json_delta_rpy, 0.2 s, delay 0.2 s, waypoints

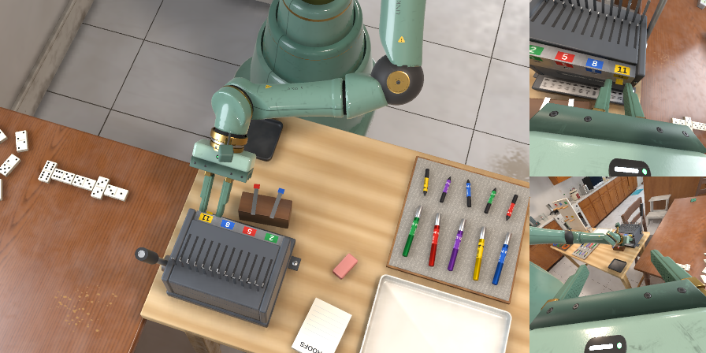R 379 -96 383, 27 90 -33, 95 -31 -9, 110. L 565 354 81, 65 43 -63, 55 -84 0, 22. Camera 785 836 1361, -24 -34 -91, -79 62 -2

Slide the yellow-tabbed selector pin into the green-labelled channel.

{"right": {"position": {"x": -0.5, "y": -0.1, "z": 0.5}}, "left": {"position": {"x": 1.9, "y": 2.4, "z": -0.2}, "rotation": {"roll": -0.2, "pitch": -0.6, "yaw": -0.6}, "grip": 0.00}}
